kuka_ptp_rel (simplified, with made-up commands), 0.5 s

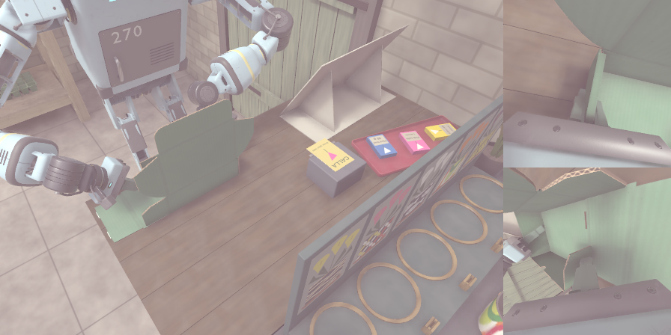R joints 49 54 -44 97 100 -67 11, 443 -231 37, 0 70 -71, 16 -70 -69, 0. L joints 92 16 -102 99 -139 77 -86, 490 21 20, 46 0 -89, 0 -100 0, 9. Torso joints 458. Base. Camera 1097 -353 736, -54 42 -73, 61 79 0

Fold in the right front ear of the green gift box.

R: PTP_REL {A1 0.01, A2 -2.92, A3 -2.50, A4 5.14, A5 -5.42, A6 2.87, A7 14.97}
L: GRIP(0.0)
